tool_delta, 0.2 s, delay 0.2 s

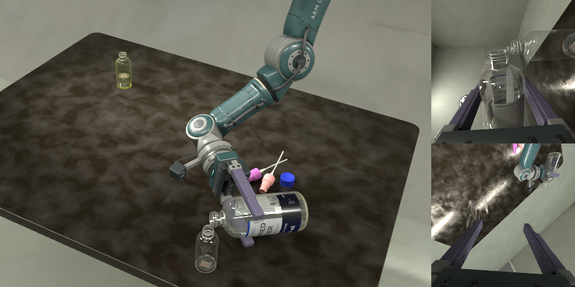R -142 361 949, 0 90 -44, 34 -42 -84, 80. L 99 641 593, 37 14 -92, -10 99 11, 67. Camera 749, 4 62 78, 100 -6 0

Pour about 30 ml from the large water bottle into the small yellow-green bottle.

R500500500 L502500500501499506497
